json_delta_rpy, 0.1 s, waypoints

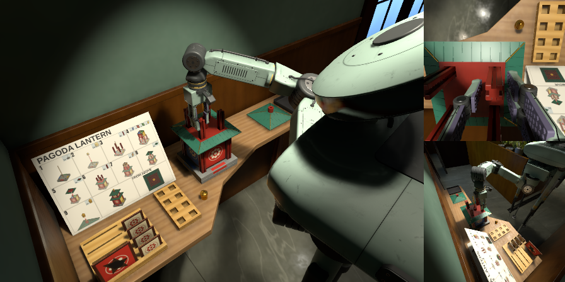R 699 -100 269, 0 -1 -100, 12 99 -1, 35. Base. Camera 56 422 889, 56 -50 -66, -69 -73 -4

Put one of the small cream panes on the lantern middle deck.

{"arm": {"position": {"x": 0.2, "y": 0.8, "z": 21.2}, "rotation": {"roll": 0.6, "pitch": -0.2, "yaw": 0.2}}, "base": {"forward": 0.1, "left": 0.1, "turn_left": 0.0}}
